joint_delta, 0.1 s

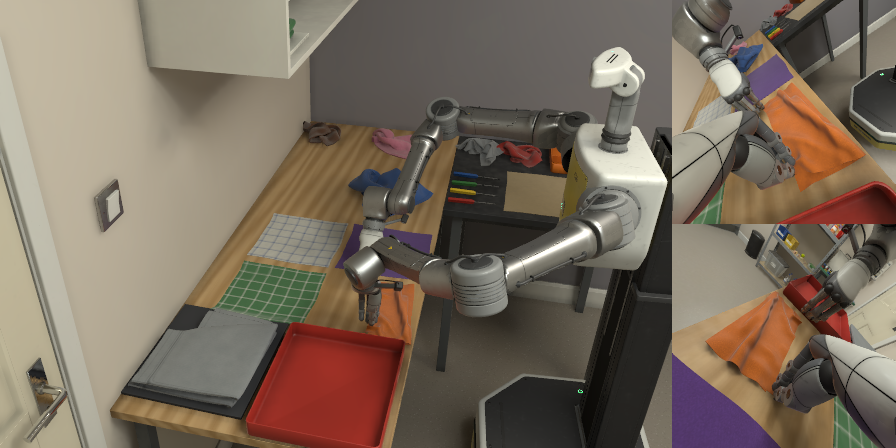R joints 81 38 -97 95 92 -31 -22, 636 3 17, 10 -7 -99, 0 100 -7, 0, tips 18 45 134, 25 53 135, 7 54 134, -11 51 131. L joints 72 61 -84 102 107 -50 -45, 610 216 48, -1 14 -99, 0 99 14, 0, tips 18 -45 134, 25 -56 135, 7 -54 135, -11 -55 131. Torso joints 682. Base. Camera 493 1594 1195, 13 -84 -53, -99 -15 0

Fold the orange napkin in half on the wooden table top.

R499503496509488504512500t501513495i498492497m500499499r500500500 Lt501492497i500504499m500502499r500500500 B500500500
